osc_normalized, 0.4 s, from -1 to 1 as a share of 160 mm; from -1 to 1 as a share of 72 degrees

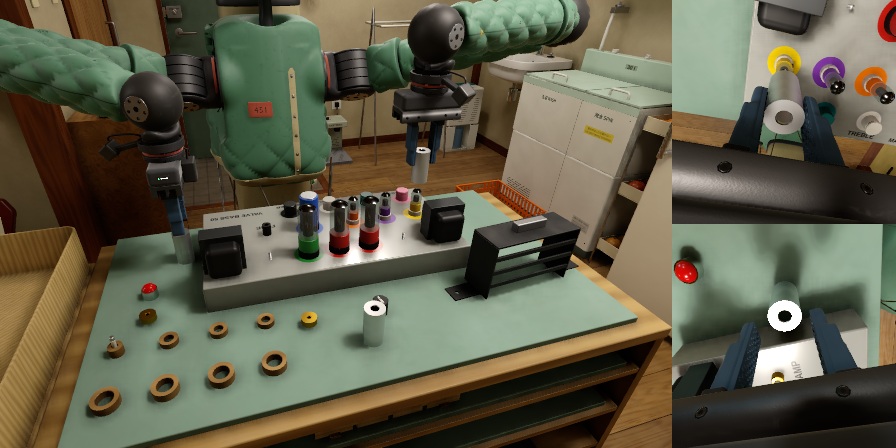R 622 -239 97, 0 0 -100, -100 0 0, 45. L 644 207 183, 0 0 -100, 0 -100 0, 30. Base. Camera 1303 -129 470, -83 22 -51, 25 97 0

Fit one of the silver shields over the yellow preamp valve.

[0.000, 0.000, 0.000, 0.000, 0.000, 0.000, 0.17, -0.006, -0.004, -0.027, 0.000, 0.000, 0.000, 0.70, 0.000, 0.000, 0.000]
